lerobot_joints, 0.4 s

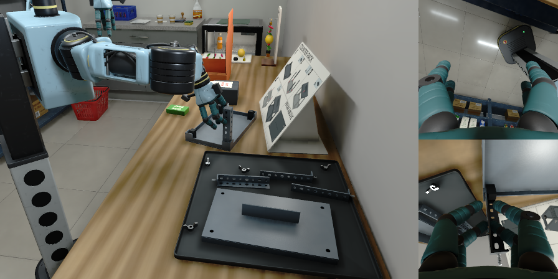R joints 101 74 -111 130 -120 87 -151, 428 -331 962, 29 -33 -90, 85 51 9, 15, tips 19 -16 131, 19 15 131, -19 8 129, -19 -7 128. L joints 153 74 -116 128 -56 107 -64, 311 271 1173, 0 0 -100, -48 -88 0, 112, tips 19 66 131, 19 -66 131, -19 -66 131, -19 66 131. Torso joints 717. Base. Camera -140 -1043 1404, 52 70 -49, 81 -59 0
{"right_j1.pos": 101.4, "right_j2.pos": 73.7, "right_j3.pos": -111.3, "right_j4.pos": 130.2, "right_j5.pos": -119.8, "right_j6.pos": 87.4, "right_j7.pos": -150.6, "right_grip.pos": 13, "right_thumb_x.pos": 18.6, "right_thumb_y.pos": -15.7, "right_thumb_z.pos": 131.0, "right_index_x.pos": 18.6, "right_index_y.pos": 15.2, "right_index_z.pos": 131.1, "right_middle_x.pos": -18.6, "right_middle_y.pos": 8.4, "right_middle_z.pos": 128.6, "right_ring_x.pos": -18.6, "right_ring_y.pos": -7.1, "right_ring_z.pos": 127.9, "left_j1.pos": 152.8, "left_j2.pos": 73.8, "left_j3.pos": -116.1, "left_j4.pos": 127.8, "left_j5.pos": -55.6, "left_j6.pos": 107.1, "left_j7.pos": -63.6, "left_grip.pos": 100, "left_thumb_x.pos": 18.6, "left_thumb_y.pos": 66.1, "left_thumb_z.pos": 131.0, "left_index_x.pos": 18.6, "left_index_y.pos": -66.1, "left_index_z.pos": 131.0, "left_middle_x.pos": -18.6, "left_middle_y.pos": -66.1, "left_middle_z.pos": 131.0, "left_ring_x.pos": -18.6, "left_ring_y.pos": 66.1, "left_ring_z.pos": 131.0, "t1.pos": 716.6, "forward.pos": 0.0, "left.pos": 0.0, "turn_left.pos": 0.0}

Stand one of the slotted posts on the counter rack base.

{"right_j1.pos": 101.3, "right_j2.pos": 73.6, "right_j3.pos": -111.3, "right_j4.pos": 130.3, "right_j5.pos": -119.7, "right_j6.pos": 87.4, "right_j7.pos": -150.4, "right_grip.pos": 18, "right_thumb_x.pos": 18.6, "right_thumb_y.pos": -18.6, "right_thumb_z.pos": 131.0, "right_index_x.pos": 18.6, "right_index_y.pos": 18.0, "right_index_z.pos": 131.1, "right_middle_x.pos": -18.6, "right_middle_y.pos": 10.9, "right_middle_z.pos": 128.5, "right_ring_x.pos": -18.6, "right_ring_y.pos": -9.4, "right_ring_z.pos": 128.0, "left_j1.pos": 152.8, "left_j2.pos": 73.8, "left_j3.pos": -116.1, "left_j4.pos": 127.8, "left_j5.pos": -55.5, "left_j6.pos": 107.2, "left_j7.pos": -63.6, "left_grip.pos": 100, "left_thumb_x.pos": 18.6, "left_thumb_y.pos": 66.1, "left_thumb_z.pos": 131.0, "left_index_x.pos": 18.6, "left_index_y.pos": -66.1, "left_index_z.pos": 131.0, "left_middle_x.pos": -18.6, "left_middle_y.pos": -66.1, "left_middle_z.pos": 131.0, "left_ring_x.pos": -18.6, "left_ring_y.pos": 66.1, "left_ring_z.pos": 131.0, "t1.pos": 716.5, "forward.pos": 0.0, "left.pos": 0.1, "turn_left.pos": 0.0}
